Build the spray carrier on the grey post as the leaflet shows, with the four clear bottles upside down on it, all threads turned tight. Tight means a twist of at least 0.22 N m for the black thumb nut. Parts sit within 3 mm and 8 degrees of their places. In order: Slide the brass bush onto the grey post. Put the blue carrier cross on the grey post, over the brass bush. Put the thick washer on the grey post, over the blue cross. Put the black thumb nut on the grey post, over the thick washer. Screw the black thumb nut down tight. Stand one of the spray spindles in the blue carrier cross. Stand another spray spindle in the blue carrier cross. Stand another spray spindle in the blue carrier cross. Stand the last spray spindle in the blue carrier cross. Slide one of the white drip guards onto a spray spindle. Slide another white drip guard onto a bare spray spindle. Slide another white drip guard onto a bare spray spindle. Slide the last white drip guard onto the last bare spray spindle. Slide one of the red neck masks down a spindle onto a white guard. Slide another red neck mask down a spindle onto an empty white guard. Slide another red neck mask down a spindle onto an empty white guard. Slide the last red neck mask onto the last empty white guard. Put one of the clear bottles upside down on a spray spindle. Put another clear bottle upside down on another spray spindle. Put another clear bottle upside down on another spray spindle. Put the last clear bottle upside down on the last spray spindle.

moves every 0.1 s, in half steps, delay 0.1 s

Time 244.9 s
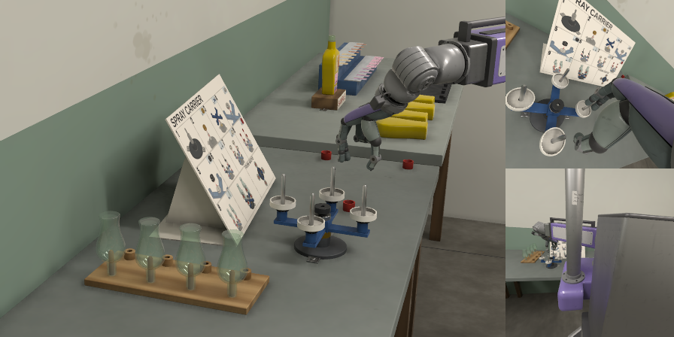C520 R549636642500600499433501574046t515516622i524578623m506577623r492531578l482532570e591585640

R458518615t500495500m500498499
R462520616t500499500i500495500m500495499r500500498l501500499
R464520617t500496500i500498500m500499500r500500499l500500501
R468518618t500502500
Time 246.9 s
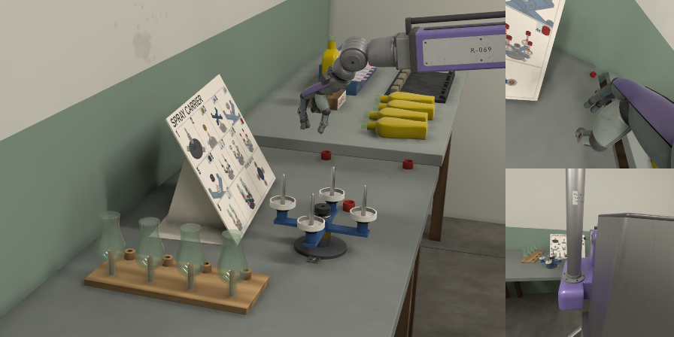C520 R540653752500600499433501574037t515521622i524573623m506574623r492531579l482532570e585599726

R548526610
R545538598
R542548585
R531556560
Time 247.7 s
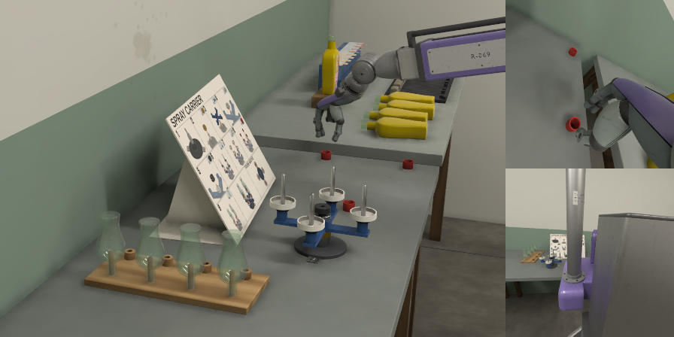C520 R552668781500600500433500574037t515521622i524573623m506574623r492531579l482532570e594611750

hold
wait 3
R501500498
hold
hold
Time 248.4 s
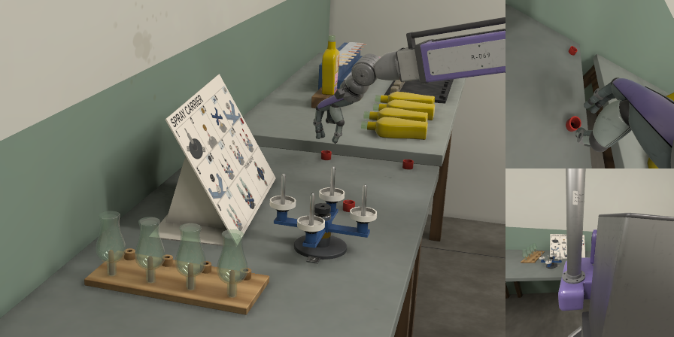C520 R552669781500600500433500574037t515521622i524573623m506574623r492531579l482532570e594612750

hold
R500520500
R500542500
R500552500
R500546500t500502500i500497500m500498500
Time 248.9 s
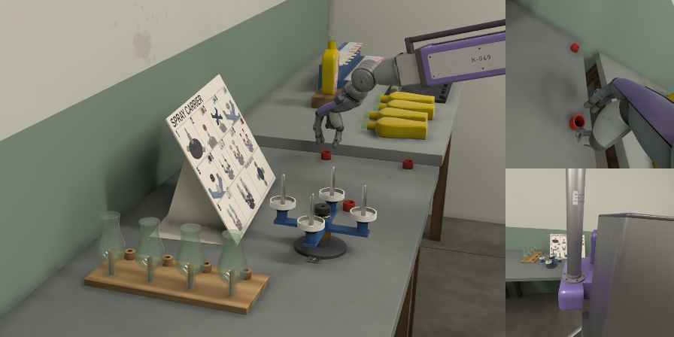C520 R552674781500600500433500574037t515521622i524573623m506574623r492531579l482532570e594615750

R501532498t500506500i500494500m500495500
R503518500i500494500
R502508501t500505500i500493500m500495500
R502502501t500504500i500493500m500495500
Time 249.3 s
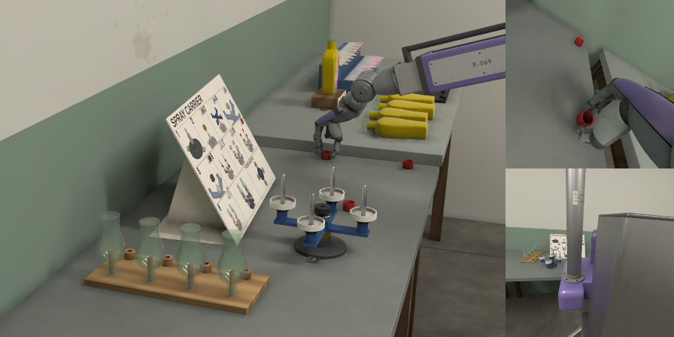C520 R552679781500600500433500574027t515526622i524568623m506569623r492531579l482532570e593621750

Rt500504500i500493499m500495500
Rt500499500i500498500m500495500
Rm500497500
Rt501508498i499497500m500498499r500500498
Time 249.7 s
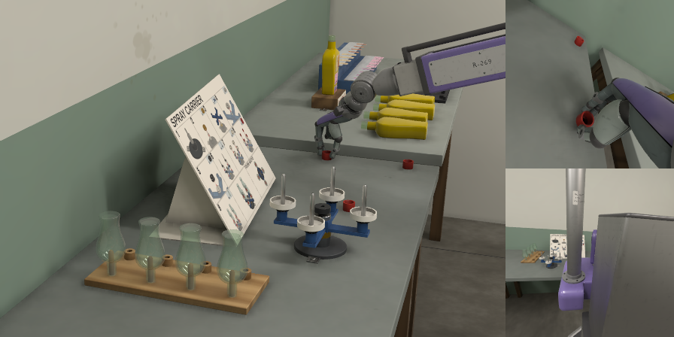C520 R552680781500600500433500574023t515526623i524564623m506565623r492531579l482532570e593621750

Rt501515496i499493499m500497498r500499496l501500497
Ri499494499l502499496
Ri499493498m500495498r500499496
Rr500499496l502499496
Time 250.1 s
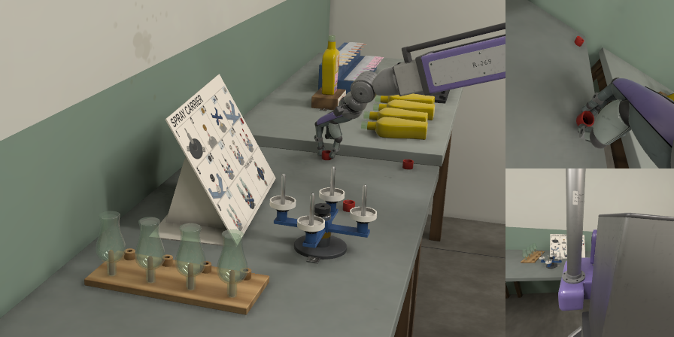C520 R552680781500600500433500574021t515529622i524563623m507565623r492531576l483531567e593621750

Rr500499496l501499496
Rr500499496l501499496
Ri499493499r500499496l501499496
R500492500r500499496
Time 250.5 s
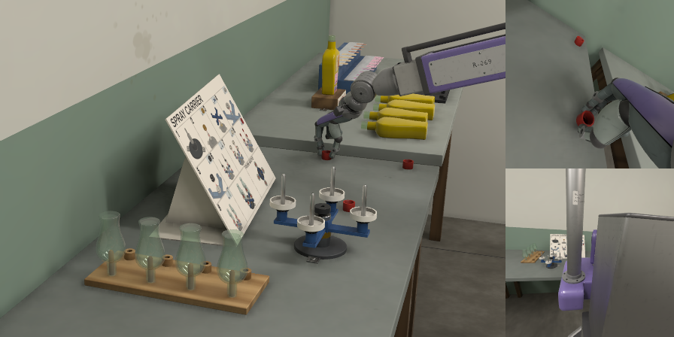C520 R552680781500600500433500574021t515529622i524563623m507565623r492529572l484530562e593621750

R501482498r500499496l500500498
R497468490500498500500r500499496l500501498
R491456476
R480452453500496500500t502512496r500500496l500501499
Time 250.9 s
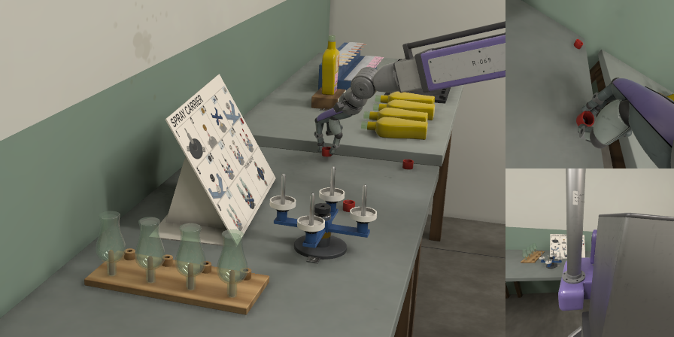C520 R551675779500600500432500574020t515529622i524563623m507565623r492528567l483530559e593617748

R470456426500494500500
R461460407499492502500t503513496m499494498l500501499
R458464395499492502500t503514496i498492498m499493498r500500497
R456464391499492502500t503516495
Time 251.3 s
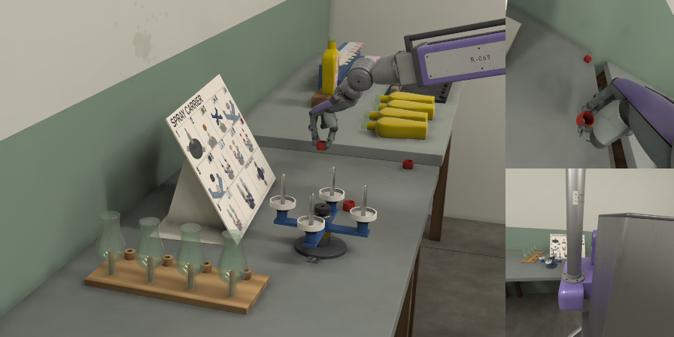C520 R545667763500600500429500571020t515528622i524563623m506564623r492528565l483531557e589610735

R457466389500492500500t502517495i498491498
R460466389498492499500r499501498
R462466386498490499500
R465466385499490502500m500493497
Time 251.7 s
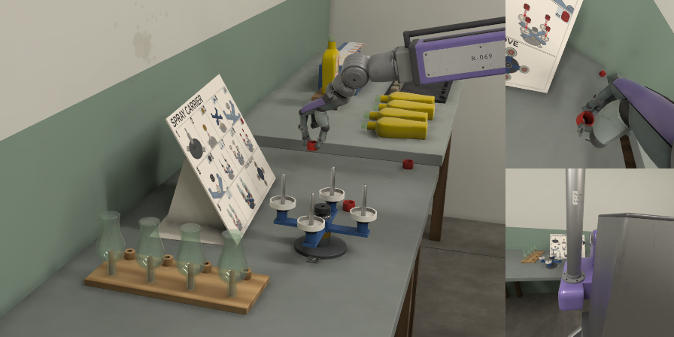C520 R538661744500600501426500568020t515529622i524563623m506564623r492529564l483531557e585606723

R468466385499490502500
R470466386497492500500
R470466386497492500500
R471464384497492500500
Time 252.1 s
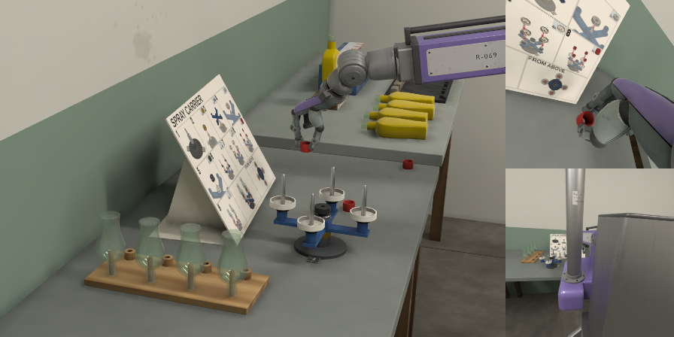C520 R531654718500600500422500563020t515529622i524563623m506564623r492529564l483531557e580600702

R472466385500492500500
R472464385500492500500
R474466384497490500500
R475464385497490500500
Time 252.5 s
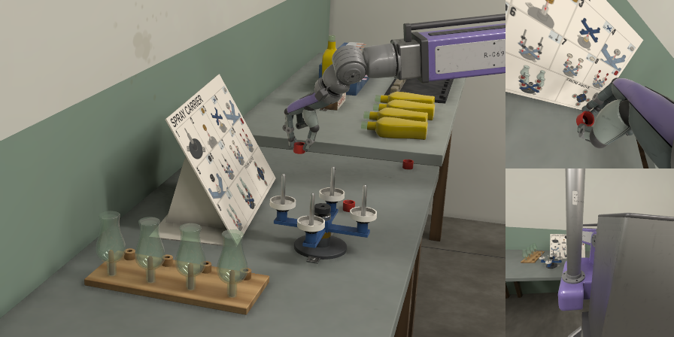C520 R527648699500600501419499559020t515529622i524563623m506564623r492529564l483531557e577596689

R475464385497490500500
R475464385500492500500
R475464385500492500500
R477464386497492500500
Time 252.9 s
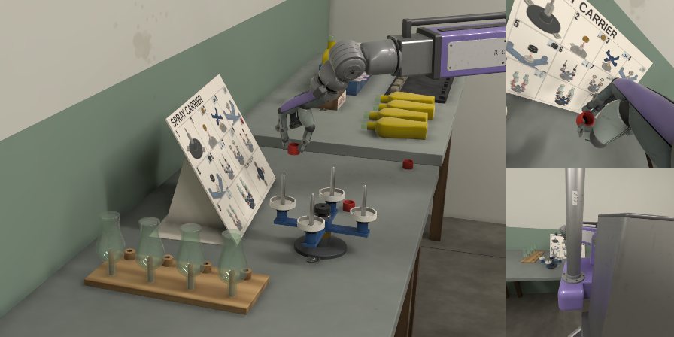C520 R522642676500600501416499554020t515529622i524563623m506564623r492529564l483531557e573591672

R477462386497490500500
R479466390497490500500
R478472397500492500500
R483486415500494500500t501516495m500494498r500500499
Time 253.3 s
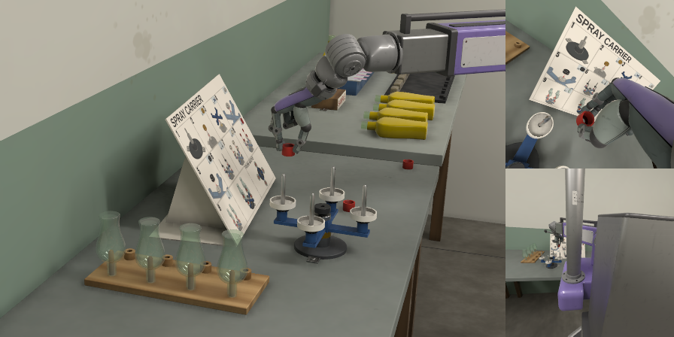C520 R518635654500600500413500549020t515529622i524563623m506564622r492529564l483531557e568585655

R488508439498496499500
R494516464497496500500
R499512484
hold
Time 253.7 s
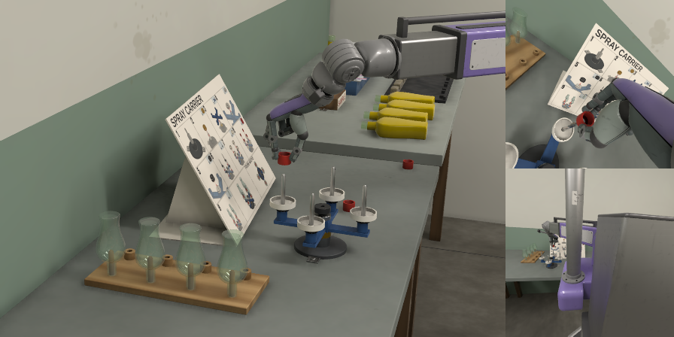C520 R515636643500600500412500547020t515529622i524563623m506564623r492529564l483531557e565585644

hold
hold
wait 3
R502498504
hold
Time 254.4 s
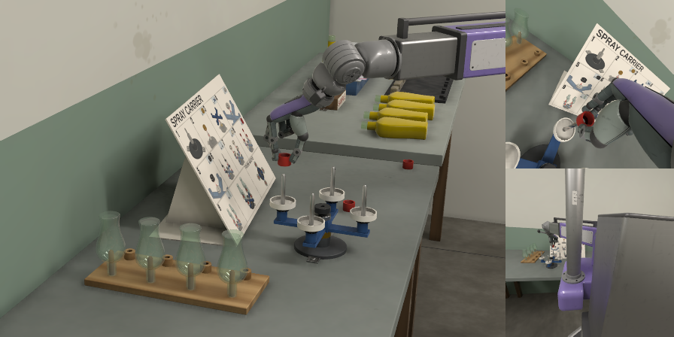C520 R515637643500600500411500547020t515529622i524563623m506564623r492529564l483531557e565586644

hold
hold
R501516498
R500532497
R500534497
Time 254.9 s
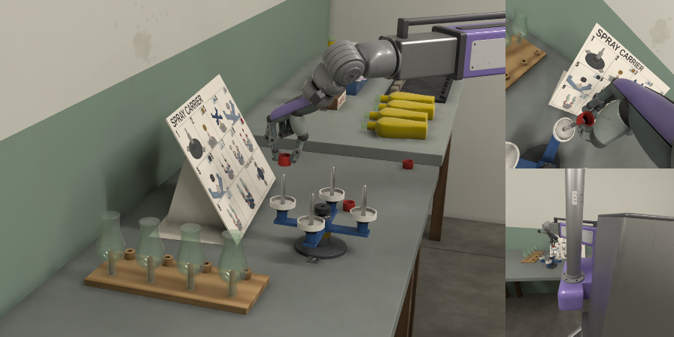C520 R515637643500600500412500547020t515529622i524563623m506564623r492529564l483531557e565587644

R500528500
R502528501
R502536501
R502546501
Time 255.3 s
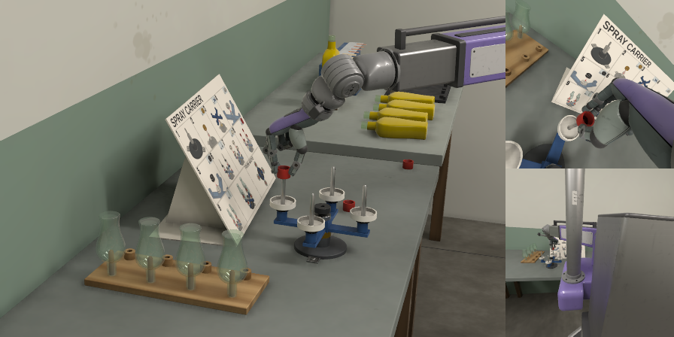C520 R515644642500600500412500547020t515529622i524563623m506564623r492529564l483531557e565592643

R502554501
R502552501
R502544501t502512496i499494498m500495498
R502528501t500504499i500498500m500498500r500500499
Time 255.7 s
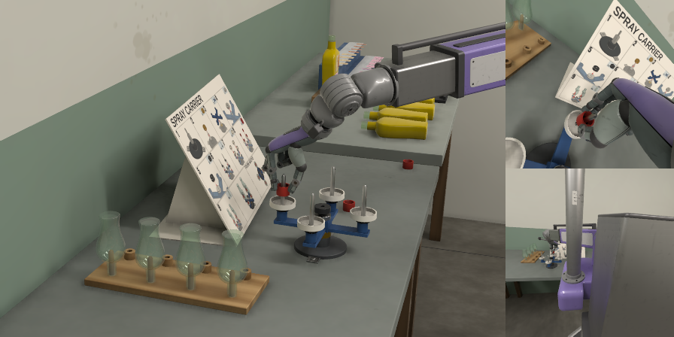C520 R515655642500600500411500547020t515529622i524563623m506564623r492529564l483531557e564602643

R502514501t500499500i500501500m500501500r500500499l500500499
Rr499500500l499500500
Ri500501500m500501500r499500500l500500501
Rt500499500i500501500m500502500r500500501l500500501
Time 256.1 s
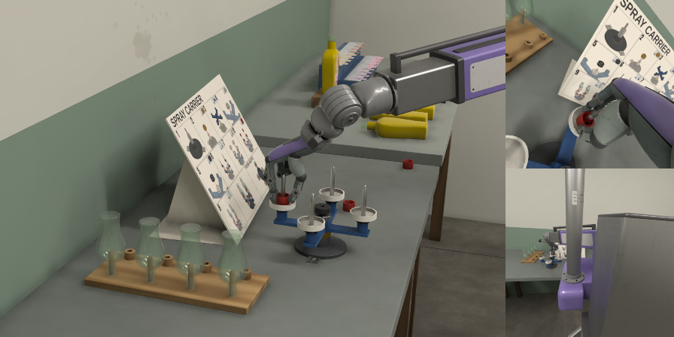C520 R515658642500600500411500547023t514527622i524564623m506565623r492529564l482531556e564604643

Rt500497500i500503500m500504500r501500500l501500500
Rt501493500i499509500m500508500r500500503l501500502
R500494503t501491500i499512499m500511500r500501506l500500507
R500484503t501490500i499511498m500511500l500500510
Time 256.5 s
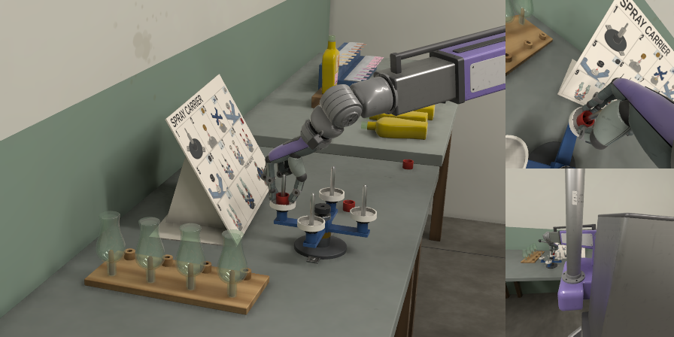C520 R515658642500600500412500547026t514526622i524567623m506568622r492529565l482531557e564604643

R502468501t500495500i500504499m500505500l500500506
R502448501t500501500i501499500m500499500r500500505l501500506
R502430504500498500500t500503500i501497501m500496500r499500505l501500505
R503416512500494500500t500503500
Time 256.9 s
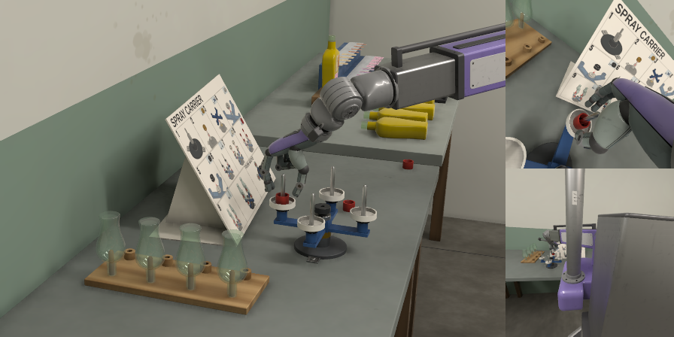C520 R515653642500600500411500546043t515518622i523576622m506577623r492530572l482531565e565599643

R505422526500486500500t500502500r499501503
R509456552500474500500l500501501
R513494574500464500500r500501501l500501501
R515516588500460500500r500501501
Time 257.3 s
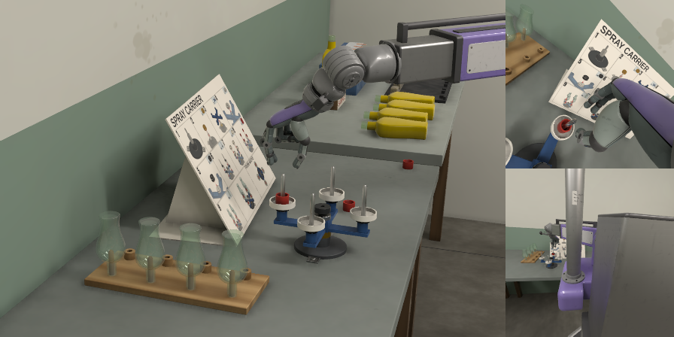C520 R516640647500600500408500539038t515521622i524574623m506574623r491530577l482531569e566588649

R516522596500458500500l501501501
R519524603500458500500
R521524610500458500500l500501501
R525524615502458501500
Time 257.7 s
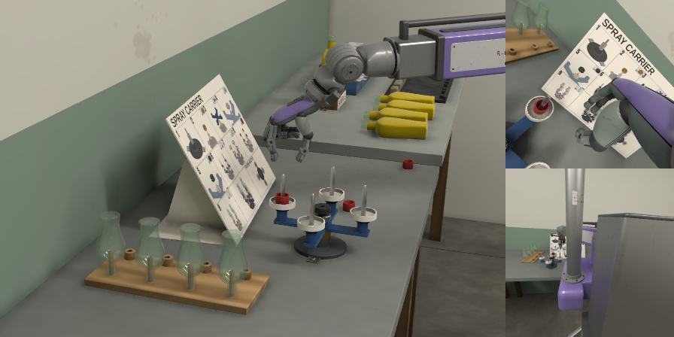C520 R518644664501600500401501512038t515521622i524574623m506573623r491531578l482532570e571592671

R530524618500460503500
R537522619500462500500
R542520618500464500500
R546518616500466500500
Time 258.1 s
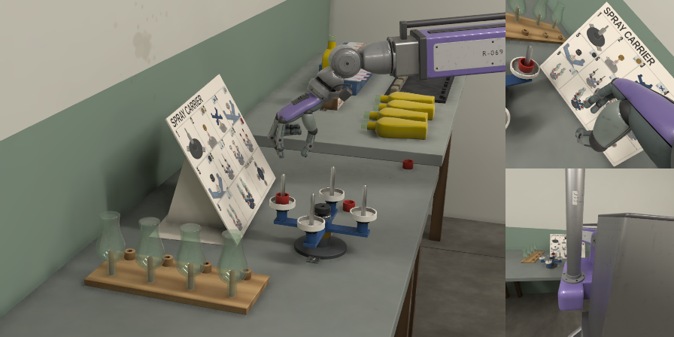C520 R523649687500600500401500486038t515521622i524574623m506573623r491531578l481532570e575596695

R550518614502466501500
R554520612501468498500
R560518608501468498500
R566518606501468498500
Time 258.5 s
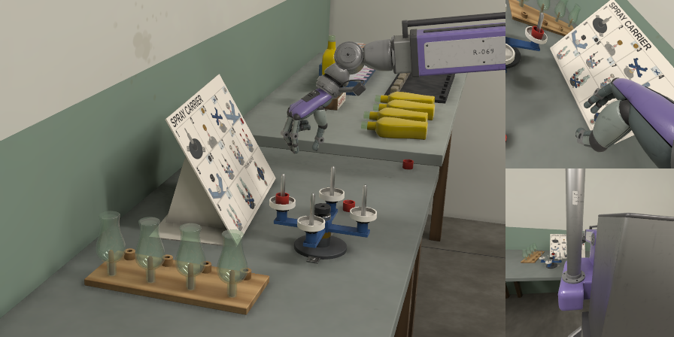C520 R532652708500600500407499464038t515521622i524574623m506573623r491531578l481532570e581599717

R572516602502468501500
R578518597501470498500
R583518593501470498500
R588518587501470498500
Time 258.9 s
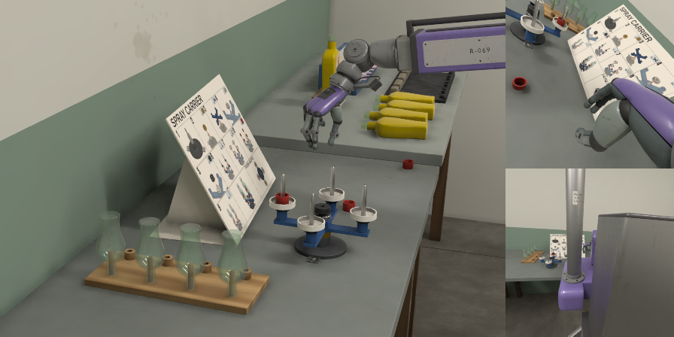C520 R547656730499600499417499444038t515521622i524574623m506573623r491531578l481532570e591602741

R591518582501468498500
R596520575501468498500
R602520570502468497500
R607520564502468497500
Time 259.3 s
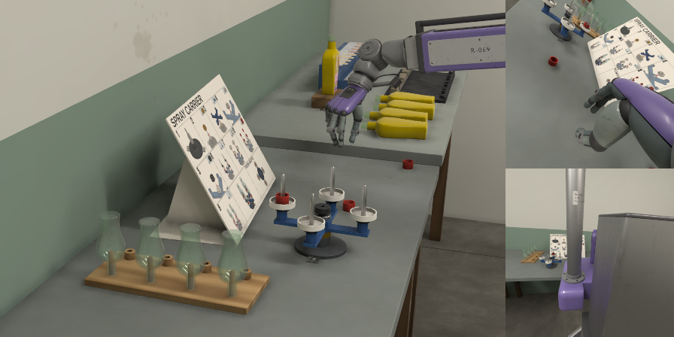C520 R562659744499600499429499430038t515521622i524574623m506573623r491531578l481532570e599605752

R611520559502466497500
R613522553502464497500
R612522547501464496500
R609520540501466496500
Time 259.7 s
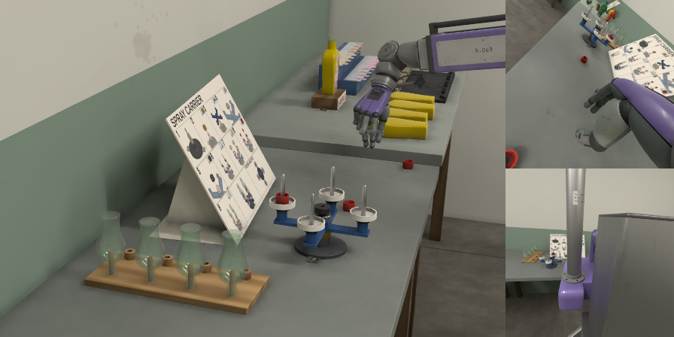C520 R582663756498600500446499416038t515521622i524574623m506573623r491531578l481532570e612608764

R600520533501468496500
R585518525502472497500
R561514518502478497500
R533506509
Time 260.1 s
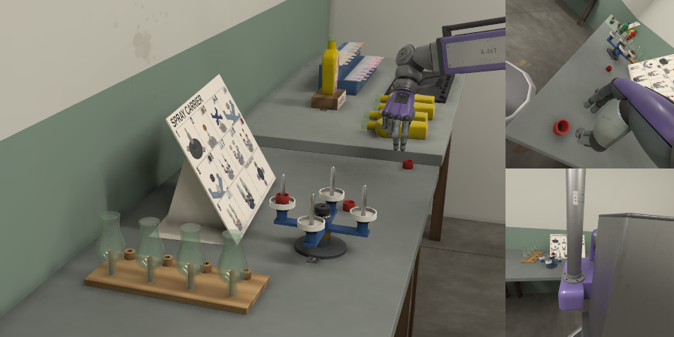C520 R601667763499600500464499407038t515521622i524574623m506573623r491531578l481532570e622611771

R512502504500494497500
hold
hold
R500498500501500498500
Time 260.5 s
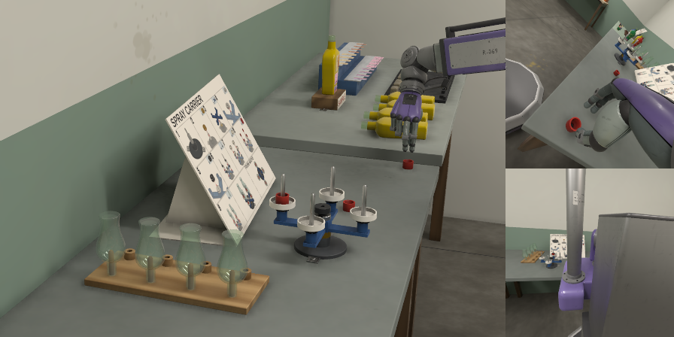C520 R605668765499600500470499405038t515521622i524574623m506573623r491531578l481532570e624611773

hold
R500508500
R501530498
R501546498
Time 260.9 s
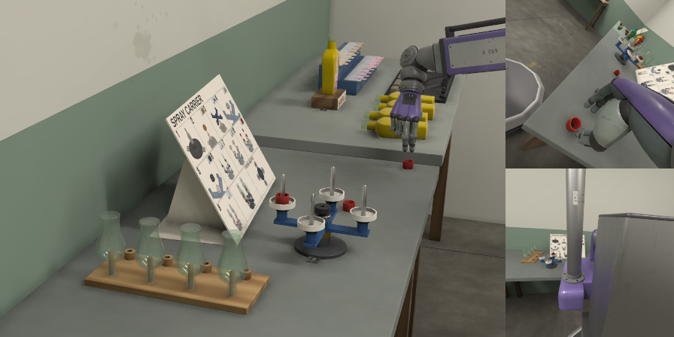C520 R605668765500600500470500405038t515521622i524574623m506573623r491531578l481532570e624611772

R501550498
R500542500t500503500i500498500m500498500
R500528500t500505500i500495500m500496500
R500516500t500505500m500496500
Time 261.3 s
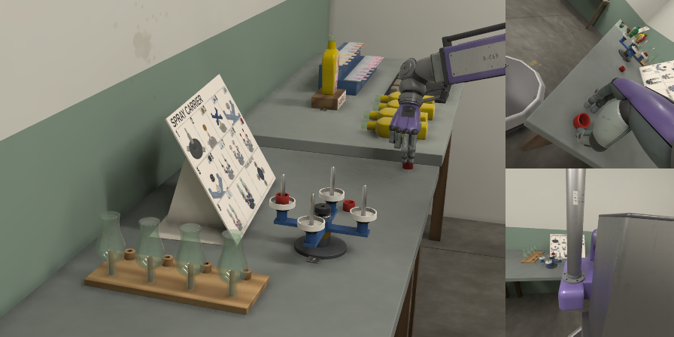C520 R605677765500600500470500405037t515522622i524573623m506573623r491531578l481532570e624619773

Rt500505500i500495500m500496500
Rt500504500i500495500m500496500
Rt500504500i500495500m500496500
Rt500504500i500495500m500496500
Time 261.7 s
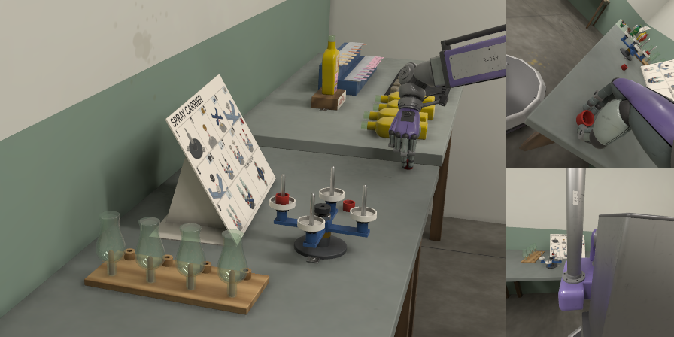C520 R605680765500600500470500405025t515527622i524567623m506568623r491531578l481532570e624621773

Rt499500500i499500500m500496500
Rt500505498i499497499m500499499r500500499l501500500
Rt501511496i499495498m500497498r500499496l501500497
Rt501513496i500494499m500496498l502499496
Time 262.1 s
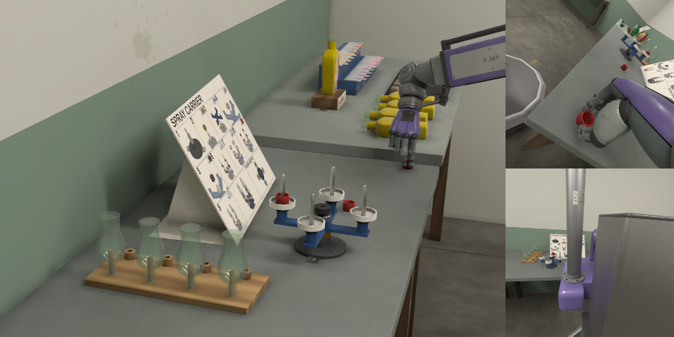C520 R605679765500600500470500405023t515528622i523565623m506566623r491531578l482532570e624620773

Rt501511497r500499496
Ri499494499r500499496l502500496
Rm500494498r500499496l502500496
Ri499494498r500499496
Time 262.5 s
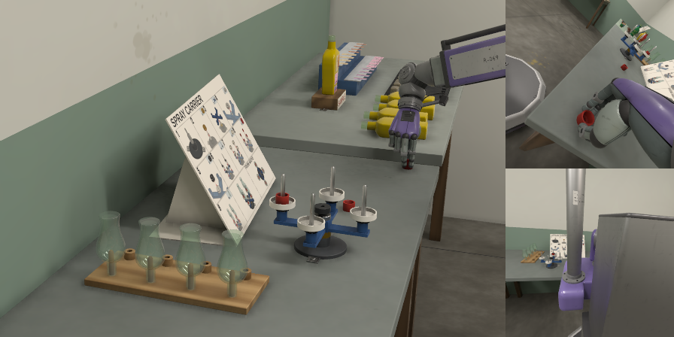C520 R605679765500600500470500405021t515530622i524565623m506566623r492530574l483531566e624620773

Rt501511497r500499496l501499496
Rr500499496l500499496
Rt501512496r500499496
R501500498r500499496l500500497
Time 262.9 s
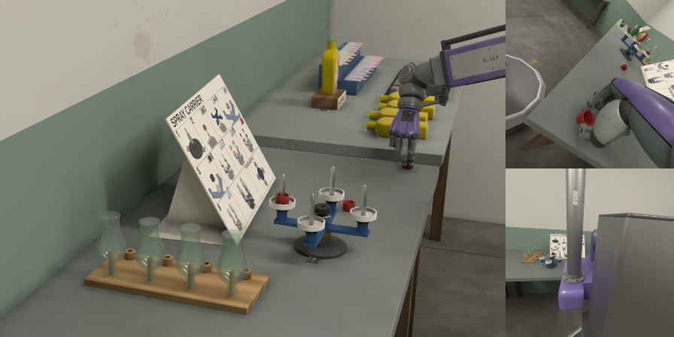C520 R605679765500600500470500405021t515529622i524565623m506566622r492529570l484531561e624620773

Ri498494499m500494498r500500496
Rt501512496i498493499r500500496
hold
hold
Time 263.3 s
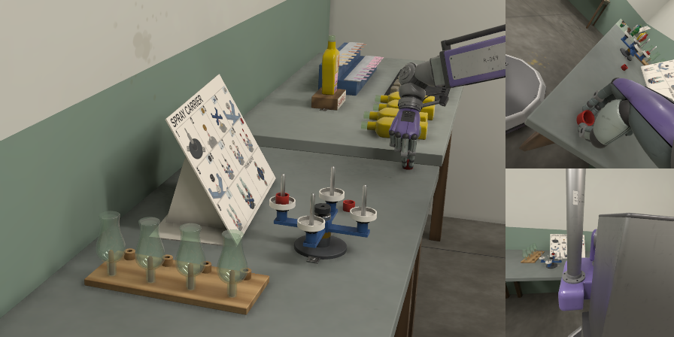C520 R605680764500600500470500405021t515530622i524565623m506566622r492529566l483531557e624621773

R498488499t501513496m500493498r500500497
R497476498i499492498
R485460489
R470454480m500493497
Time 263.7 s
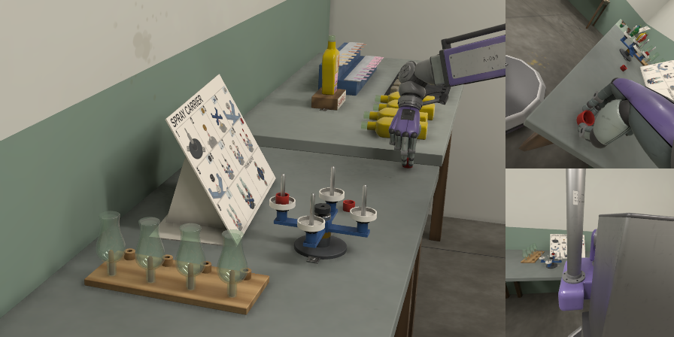C520 R605678764500600500470500405021t515530622i524565623m506566623r492528565l483531557e623619772

R444452464
R425456450
R413460436
R409462428
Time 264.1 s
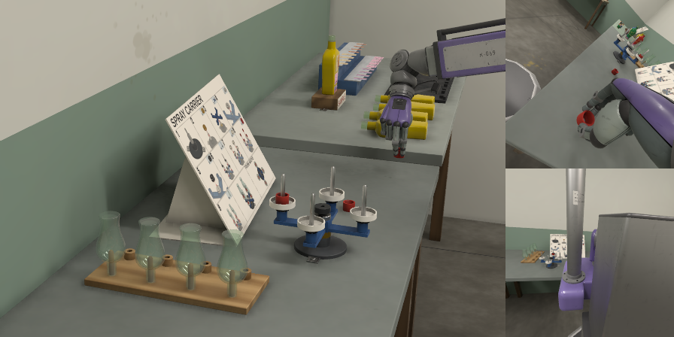C520 R596669758500600501470501405021t515530622i524564623m506566622r492528564l483531557e616612767

R410464424
R410464419
R415464416
R422466410
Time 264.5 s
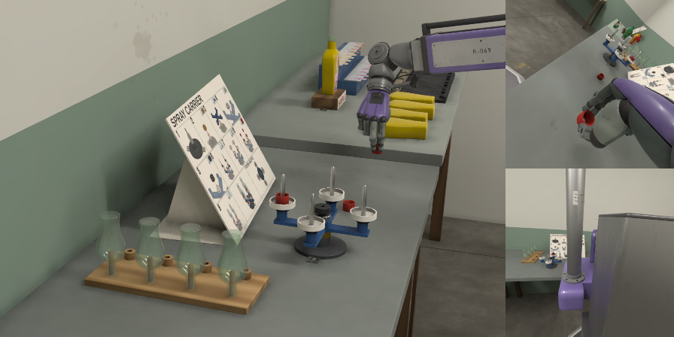C520 R579662744501600501470501405021t515530622i524564623m506566622r492528564l483531557e602606756

R427466404
R432468400
R437468397
R441466395
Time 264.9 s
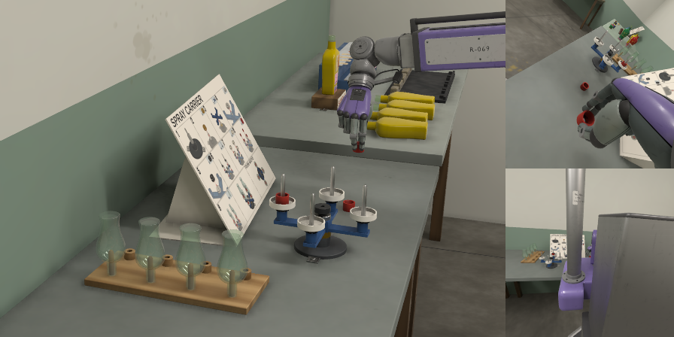C520 R565656726501600501470501405021t515530622i524564623m506566622r492528564l483531557e591601741

R446466394
R450466392
R453468391
R454466390
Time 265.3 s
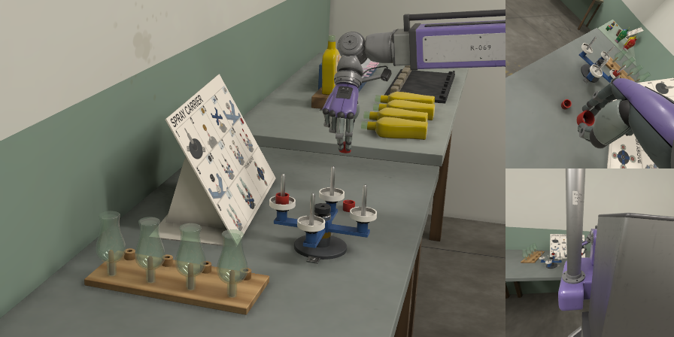C520 R554649705501600501470501405021t515530622i524564623m506566622r492528564l483531557e583596725

R457464389
R460464389
R462464386
R464464387
